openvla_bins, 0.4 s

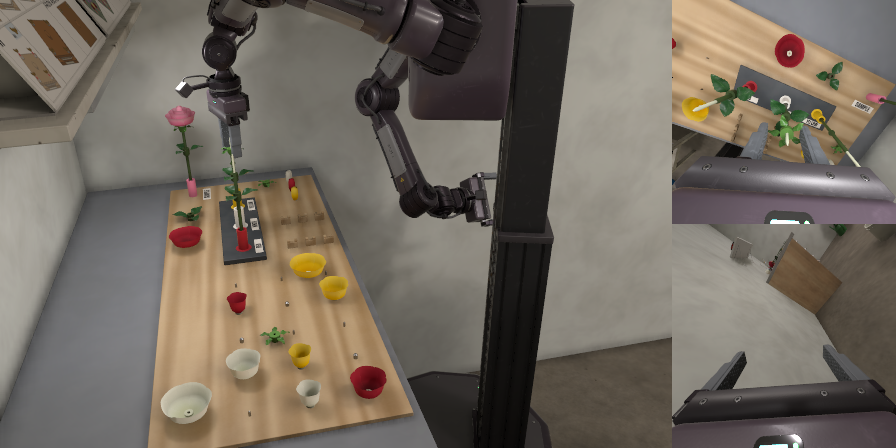R 450 -69 1650, 90 -6 42, 15 97 -17, 110. L -224 -163 1328, 4 89 46, -49 -39 78, 45. Base. Camera 1552, -4 -89 -46

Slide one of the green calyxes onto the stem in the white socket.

128 128 128 128 128 128 255 129 129 127 128 128 128 86 128 128 128
